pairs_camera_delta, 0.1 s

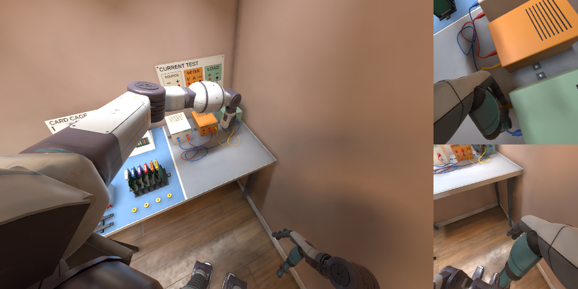R 255 446 599, -54 68 50, 25 -44 86, 119, tips 21 -14 152, 30 130 154, 6 130 154. L 110 -125 998, 51 23 83, 61 -77 -16, 0, tips 24 -43 133, 27 -69 136, 9 -56 79. Base. Head 19 49. Camera 723, 0 -65 -76

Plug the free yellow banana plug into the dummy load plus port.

R: position x=+0 y=+0 z=+0 thumb thumb_x=+0 thumb_y=+0 thumb_z=+0 index index_x=+0 index_y=+0 index_z=+0 middle middle_x=+0 middle_y=+0 middle_z=+0 | L: position x=+1 y=-1 z=+2 rotation rx=+3.3 ry=-1.8 rz=+0.6 thumb thumb_x=+1 thumb_y=-6 thumb_z=-2 index index_x=+1 index_y=+6 index_z=-3 middle middle_x=+0 middle_y=+0 middle_z=+0 | base forward=+0 left=+0 turn_left=+0.0
